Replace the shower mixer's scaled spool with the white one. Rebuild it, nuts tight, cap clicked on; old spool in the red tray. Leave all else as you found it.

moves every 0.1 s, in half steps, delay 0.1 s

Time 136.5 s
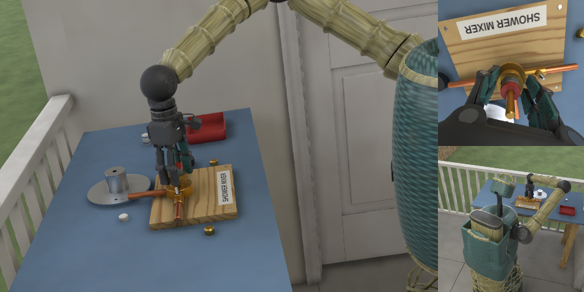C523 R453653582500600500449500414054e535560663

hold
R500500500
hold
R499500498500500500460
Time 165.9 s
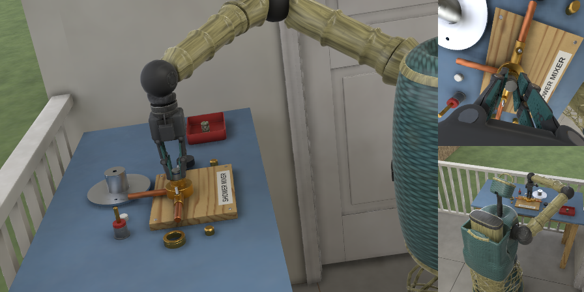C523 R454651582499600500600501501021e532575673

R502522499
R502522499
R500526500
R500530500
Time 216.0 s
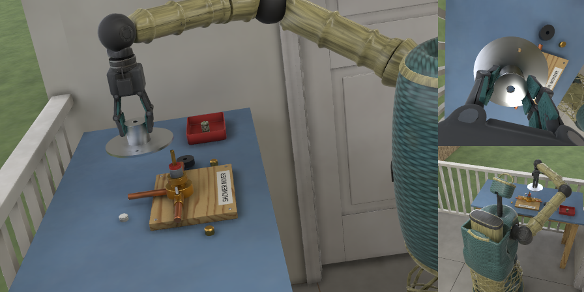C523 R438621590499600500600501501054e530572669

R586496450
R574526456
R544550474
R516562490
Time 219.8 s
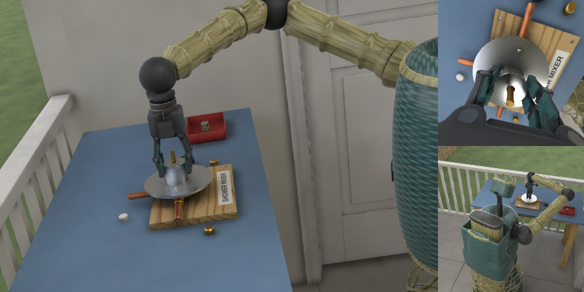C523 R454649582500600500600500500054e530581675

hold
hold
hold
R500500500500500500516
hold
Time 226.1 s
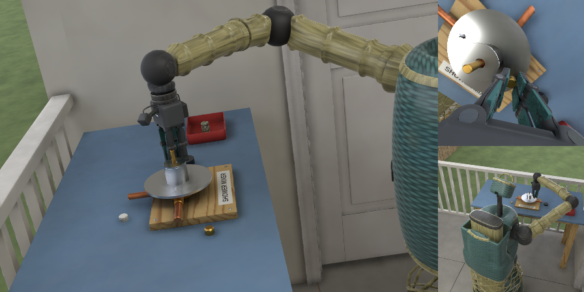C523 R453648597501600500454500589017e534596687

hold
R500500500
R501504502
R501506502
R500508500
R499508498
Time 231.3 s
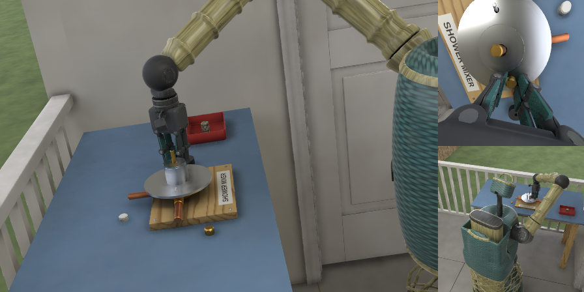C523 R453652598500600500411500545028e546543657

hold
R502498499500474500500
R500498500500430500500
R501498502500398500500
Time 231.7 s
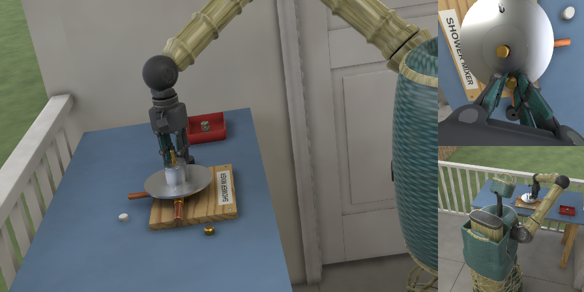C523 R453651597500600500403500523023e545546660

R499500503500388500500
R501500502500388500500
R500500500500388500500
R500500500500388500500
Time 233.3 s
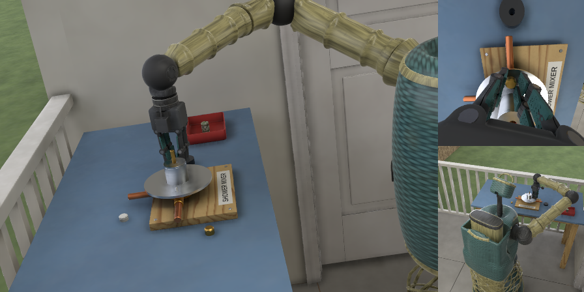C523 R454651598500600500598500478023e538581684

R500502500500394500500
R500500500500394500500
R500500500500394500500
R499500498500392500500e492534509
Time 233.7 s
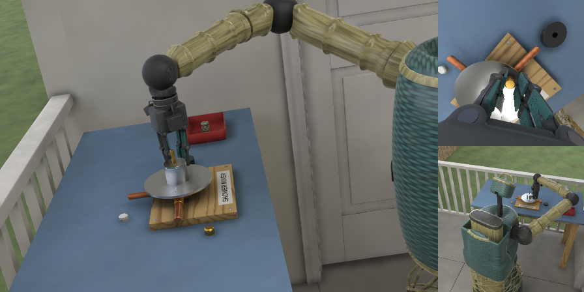C523 R454651598500600500584500555023e536587686

R500500500500392500500
R500502500500394500500
R500500500500394500500
R500500500501394502500
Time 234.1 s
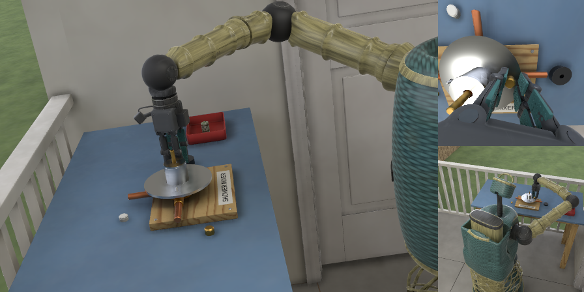C523 R453651598501600500519500598023e535593687

R500500500500420500500
R502500499500464500500
R501500497500492500500
hold
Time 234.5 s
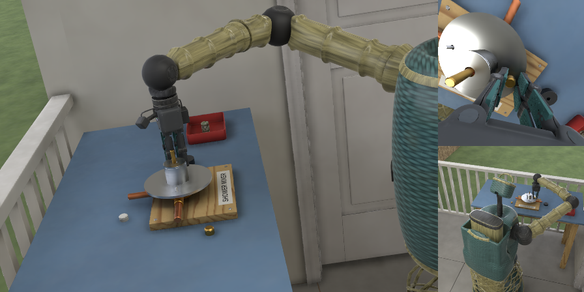C523 R454651598500600500473500596023e534596688

R500500500500500500477
hold
R500498500
hold
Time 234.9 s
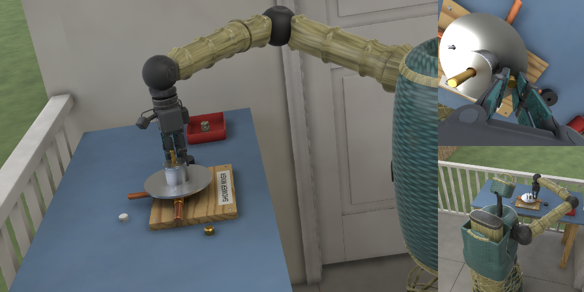C523 R453652597500600500473500596017e534596688

hold
R501498502500528500500
R501498502500572500500e504488499
R501498502502600499500
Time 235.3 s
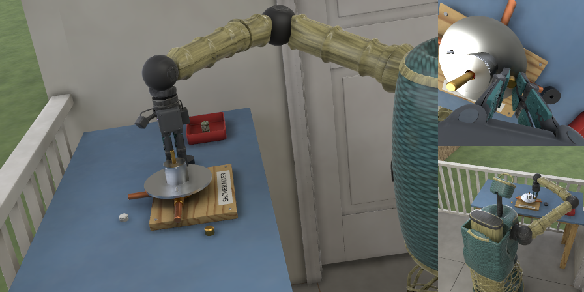C523 R453652597500600499497501600016e534595688

R501498502502608499500
R501498502500608500500
R501498502500608500500
R501498502499608498500e504476494
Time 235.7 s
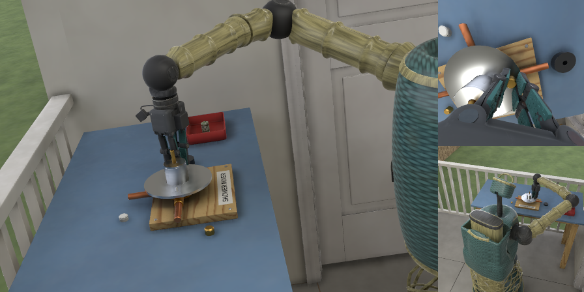C523 R453652597500600500569500572016e536589686

R501498502499608498500
R501498502500610500500
R501498502502610499500
R501498502501608497500
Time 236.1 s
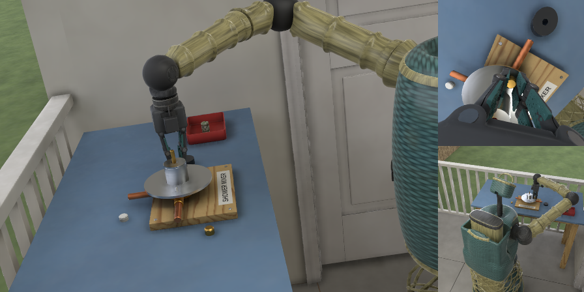C523 R453652597500600500600500501016e537583684

R501498502500608500500e508472491
R501498502500608500500
R501498502499610498500
R501498502499610498500
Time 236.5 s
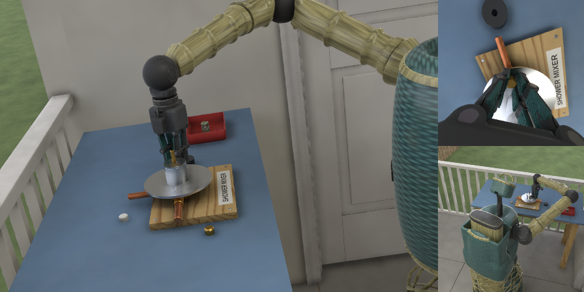C523 R453652597500600500578500437016e538579683

R501498502499608498500
R501498502500608500500
R501498502502610499500
R501498502499610498500
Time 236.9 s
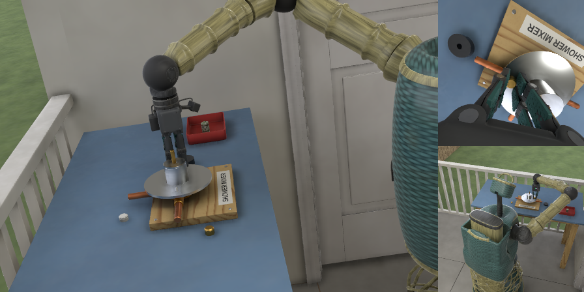C523 R453652597500600500509500400016e540571679

R500498500499610498500
R500498500501612497500e507460472
R500498500502614499500
R500498500502614499500
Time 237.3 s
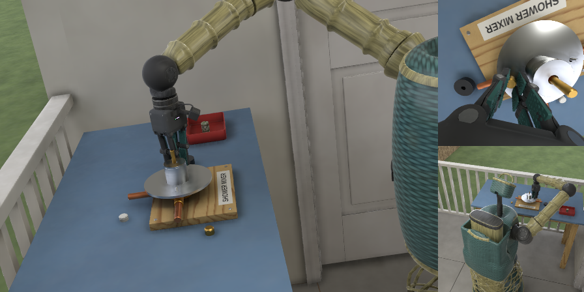C523 R453652598500600500425500433016e542560672

R500498500502612499500
R500498500499612498500
R500498500499612498500
R500498500501610497500
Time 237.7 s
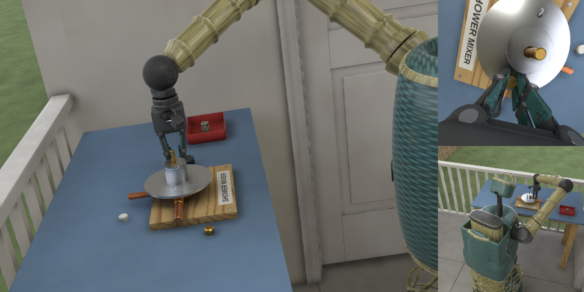C523 R453652598500600499401500511016e545550664

R500498500502578499500
R500498500502534499500
hold
hold
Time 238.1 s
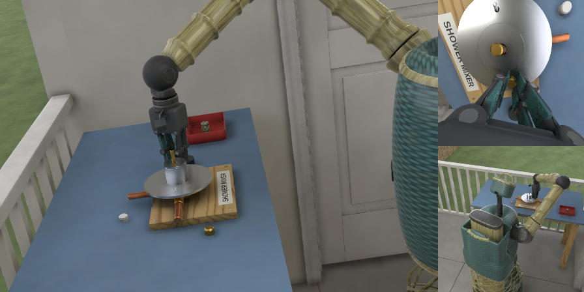C523 R453652598500600500411500545016e546545659

R500498500502500499510
R500498500500500500506
hold
hold
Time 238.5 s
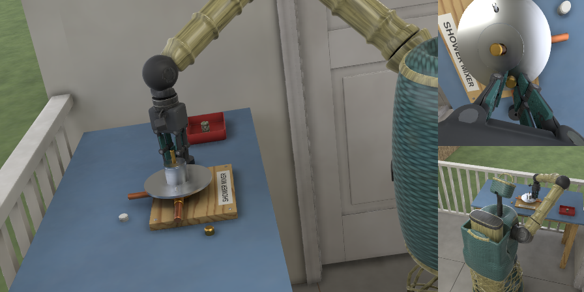C523 R453652598500600499411500545023e546545659

R499500498502486499500
R499500498502444499500
R500500500500406500500
R501500504500392500500
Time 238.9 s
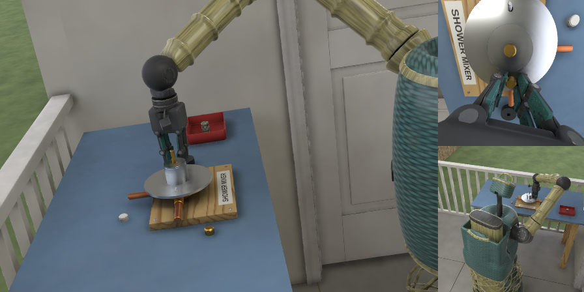C523 R453652598500600500400500509023e544549663

R501500502500388500500
R501500497500388500500
R500500500500388500500
R500500500500388500500
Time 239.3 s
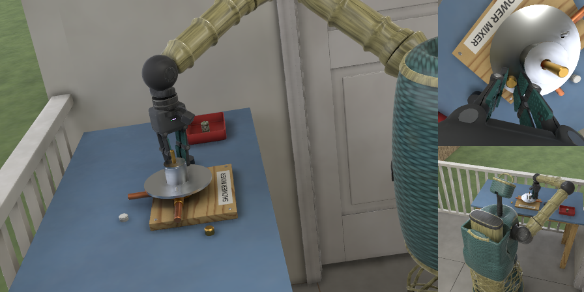C523 R454652598500600500420500440023e543557670

R500500500498388501500
R499500498498390501500
R500500500500392500500
R500500500501394502500
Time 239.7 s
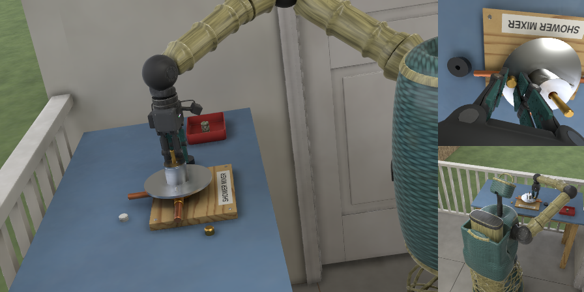C523 R453651598500600500500500400023e540569678

R499500498500394500500
R500500500500394500500e490544520
R500502500500394500500
R502502499500394500500
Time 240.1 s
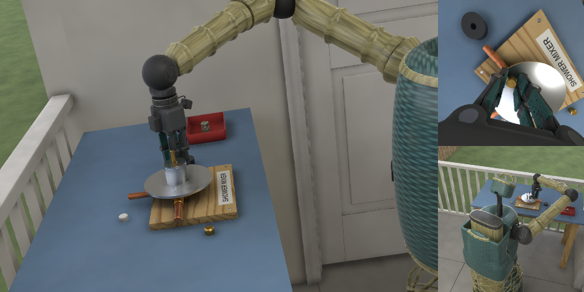C523 R453652598500600500571500430023e538578682

R502500499500392500500
R500500500500392500500
R498500501500394500500
R500500500500394500500
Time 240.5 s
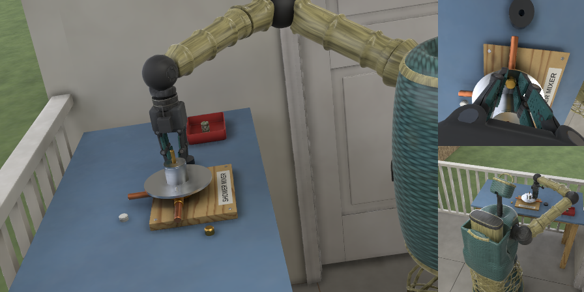C523 R453652598501600500600499502023e537584685

R499498498501394502500
R502500499500392500500
R502500499500392500500e492532507
R500500500500394500500
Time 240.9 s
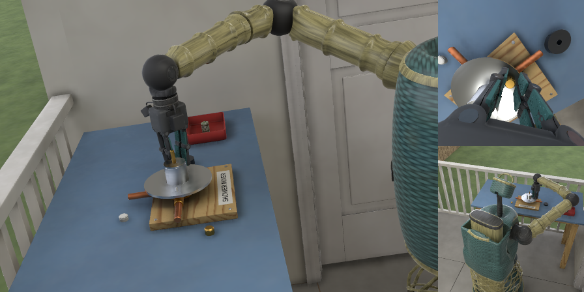C523 R453651598500600500568500573023e535590687

R500502500500394500500
R500500500500412500500
R500500500500454500500
hold
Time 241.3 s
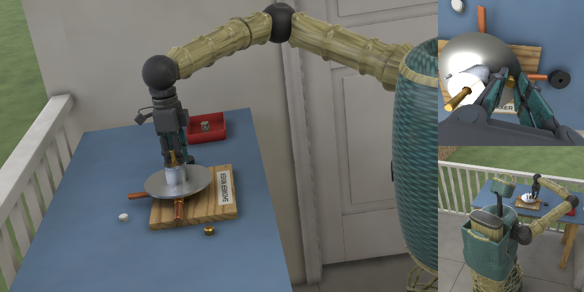C523 R453652598500600500515500599023e535594687

hold
R500500500500502500477
hold
hold
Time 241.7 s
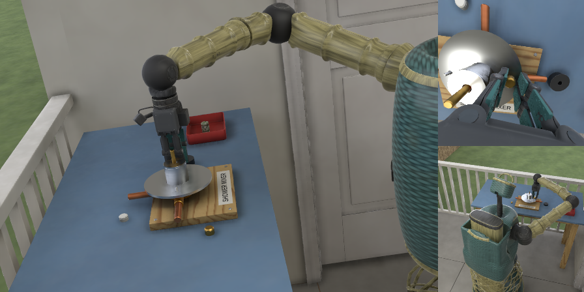C523 R453652597500600499515501599017e534594687

hold
R501500502503504501500
R501500502502540499500
R501500502500582500500
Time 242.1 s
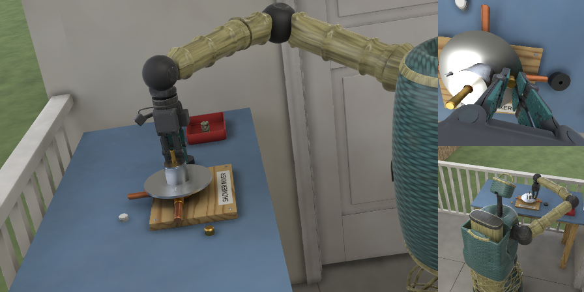C523 R453652597500600500526500596017e535593687

R501500502502604499500e505480496
R501500504502608499500
R501500502500608500500
R501500502500608500500
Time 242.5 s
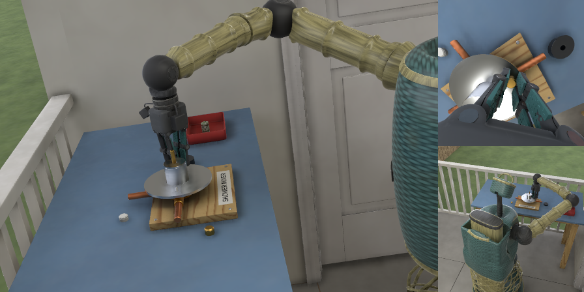C523 R453652597500600500581500559016e535590687

R501500502499608498500
R501500502499608498500
R501500502502610499500
R501500502502610499500e507470489
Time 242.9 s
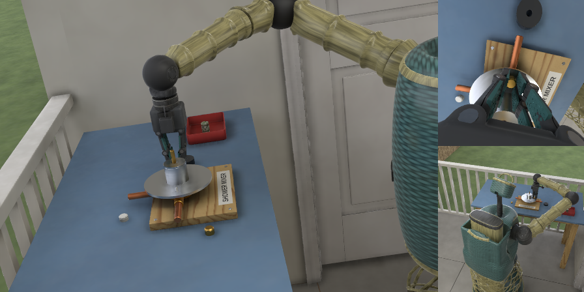C523 R453652597500600500596500474016e537581684

R501500502501608497500
R501500502499608498500
R501500502500608500500
R501500502500608500500
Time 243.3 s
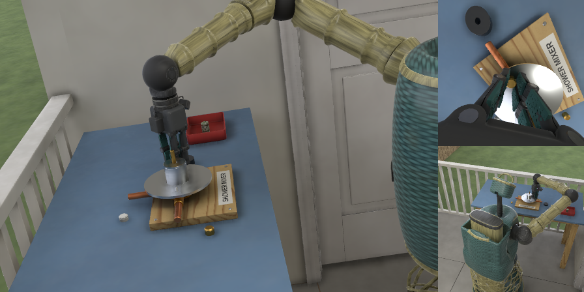C523 R453652597500600500549500413016e539575681

R501500502499610498500
R501500502499610498500
R501500502501608497500
R501500502502608499500e507462477
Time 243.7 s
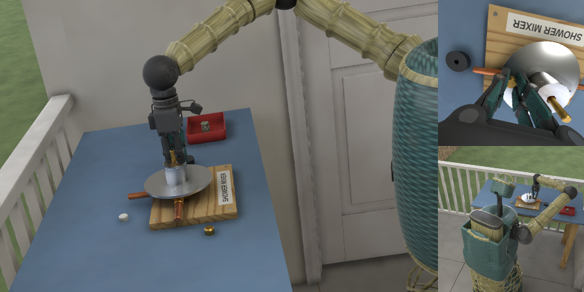C523 R453652598500600499471499404016e541566677

R500500500502610499500
R500500500502610499500
R500500500501612497500
R500500500499614498500
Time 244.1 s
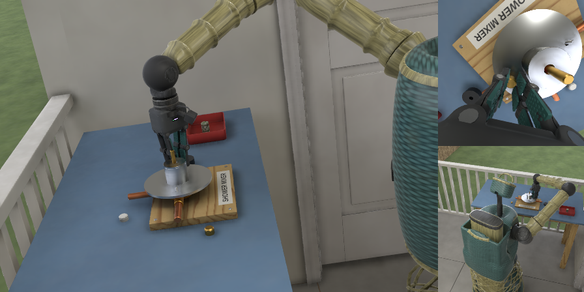C523 R453652598500600500416500446016e542560673

R500500500500612500500
R500500500502612499500
R500500500501604497500
R500498500501566497500
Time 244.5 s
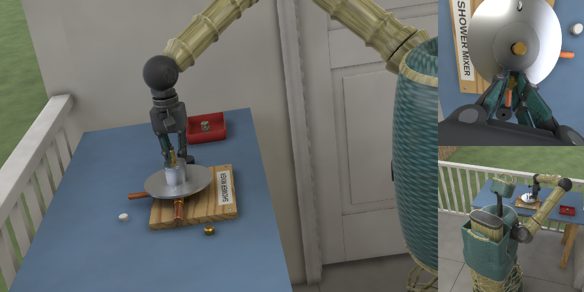C523 R453652598500600499406500535016e545547661

R500498500502524499500
hold
hold
R500498500500500500510
R500498500500500500506
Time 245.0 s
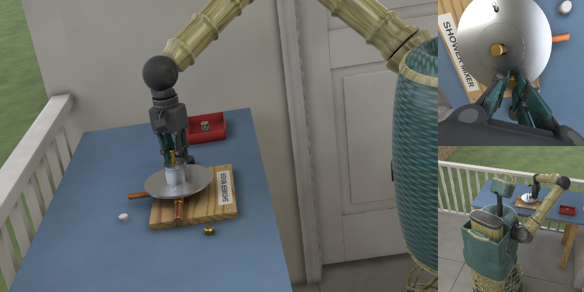C523 R453652598500600500411500545016e545546660

hold
hold
R500500500500492500500
R500500500500452500500
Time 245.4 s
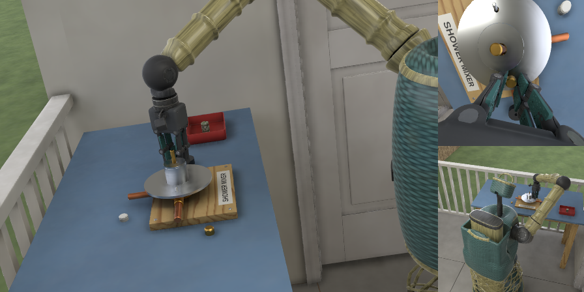C523 R453652598500600500411500545023e545546660

R500500500500412500500
R501502502500392500500
R500502500501388502500
R499500498501388502500
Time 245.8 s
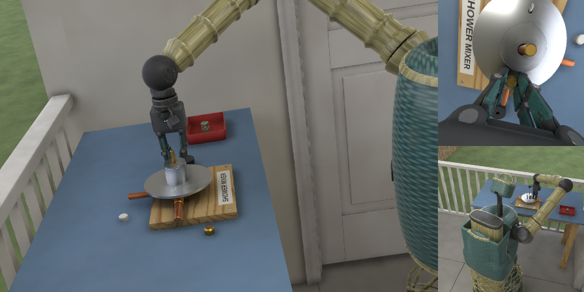C523 R453652598500600500402500482023e543555669

R500500500500388500500
R500500500500390500500
R500500500500392500500
R502500499500394500500
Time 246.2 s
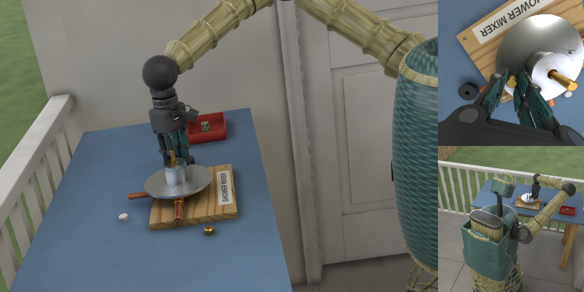C523 R453652598500600500439500421023e542563675

R500500500500394500500
R500500500500394500500
R499500498500394500500
R500500500500394500500e493542522
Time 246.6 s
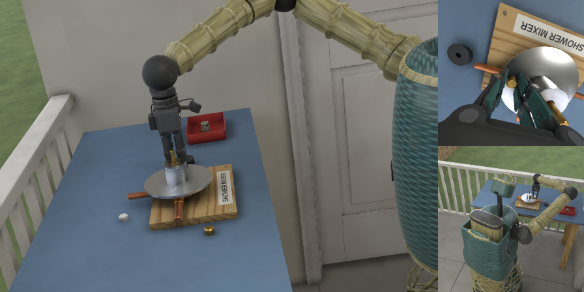C523 R453652598500600500514500401023e539571679

R500502500500392500500
R500502500500392500500
R500500500500394500500
R502500499500394500500
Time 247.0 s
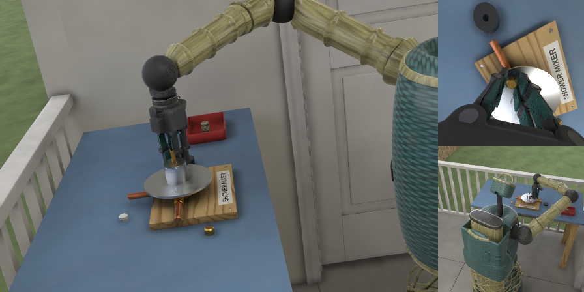C523 R453652598500600500581500441023e538579683

R500500500500394500500
R500500500500392500500
R500498500500392500500
R502500499500394500500e492534509
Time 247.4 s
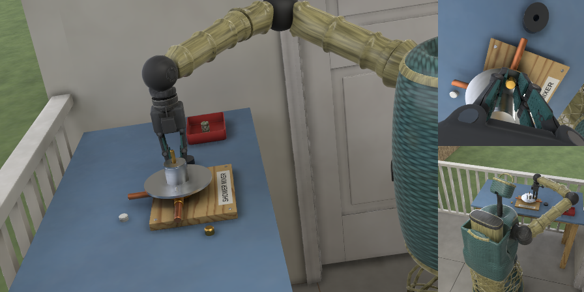C523 R453652598500600500596500526023e536587686

R499500498500394500500
R499502498500392500500
R502500499500392500500
R502500499500404500500
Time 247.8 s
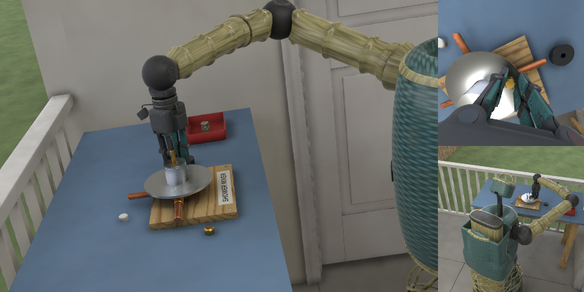C523 R453652598500600500549500587023e535593687

R500500500500442500500
hold
hold
R500500500500500500477
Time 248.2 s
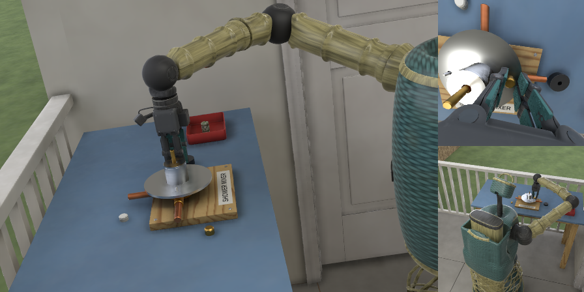C523 R453652598500600500515500599023e534594688

hold
hold
hold
hold
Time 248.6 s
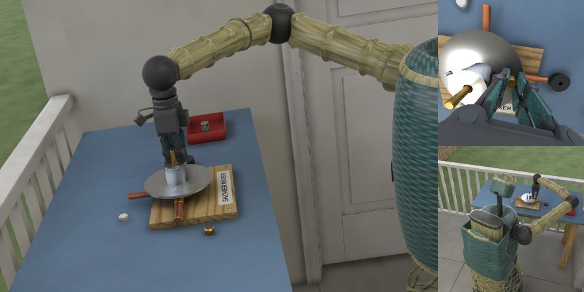C523 R453652597500600500514500599017e534595687

R501500504500528500500
R501500504502572499500e504488499
R501500504502600499500
R501500504502608499500
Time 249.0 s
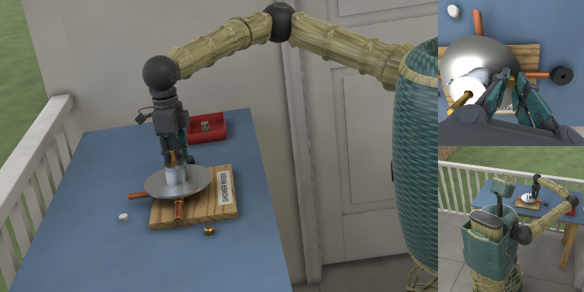C523 R453652597500600499546500589017e535592687

R501500504502608499500
R501500504499608498500
R501500504499610498500
R501500504501610497500e506474492
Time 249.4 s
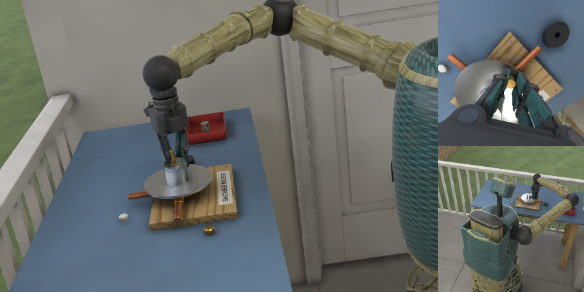C523 R453652597500600499592500538016e536588686

R501500502501608497500
R501500502501608497500
R501500502501608497500
R501500502501610497500
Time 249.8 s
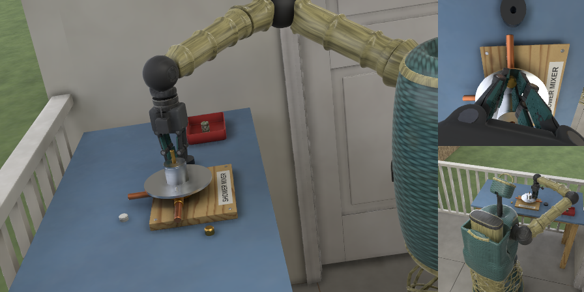C523 R453652597500600499592500461016e537582684

R501500502500610500500
R501500502500608500500e506470487
R501500502499608498500
R501498502499608498500
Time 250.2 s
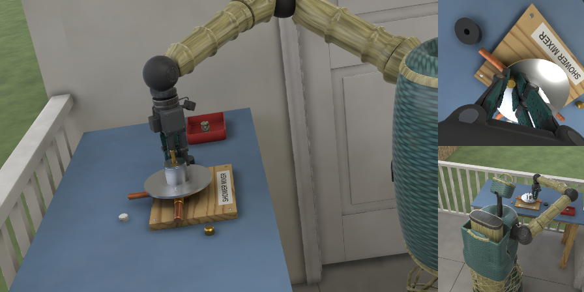C523 R453652597500600500527500404016e539573680

R501498502501608497500
R501498502502610499500
R501498502502610499500
R501498502502610499500
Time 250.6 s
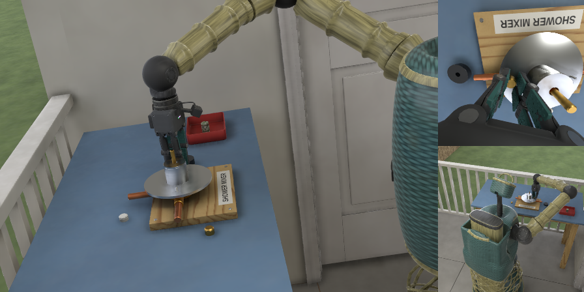C523 R453652598500600500458500409016e541566677

R501498502499612498500
R500498500499612498500
R500498500501612497500
R500498500501614497500
